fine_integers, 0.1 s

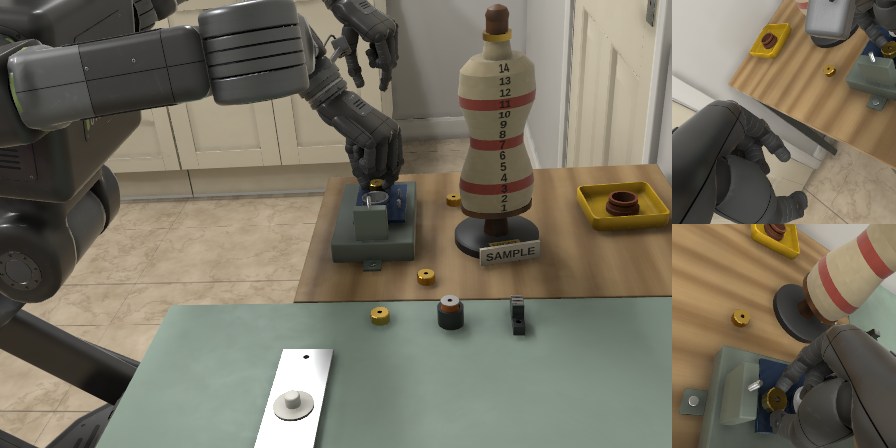R 465 34 58, -1 0 -100, 93 -37 0, 6, tips 9 32 124, 15 62 125, 6 44 70, -9 40 61, -21 40 55. L 450 246 138, 0 0 -100, -86 51 0, 18, tips 15 -24 125, 16 -70 126, 6 -44 74, -10 -41 66, -22 -39 60. Base. Camera 559 -919 518, -15 86 -48, 99 11 -10
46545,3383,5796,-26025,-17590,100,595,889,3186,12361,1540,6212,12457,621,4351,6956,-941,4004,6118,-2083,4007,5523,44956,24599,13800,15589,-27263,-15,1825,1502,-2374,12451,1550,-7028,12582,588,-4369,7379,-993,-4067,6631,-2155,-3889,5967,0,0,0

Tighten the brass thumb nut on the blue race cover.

46566,3523,5889,-29434,-11183,103,0,1389,3786,12261,1640,5712,12357,613,4333,6912,-948,4000,6067,-2083,3907,5523,44963,24539,13798,15585,-27259,-15,1794,1521,-2395,12451,1540,-6985,12579,582,-4384,7406,-997,-4084,6634,-2132,-3889,5969,0,-2,0
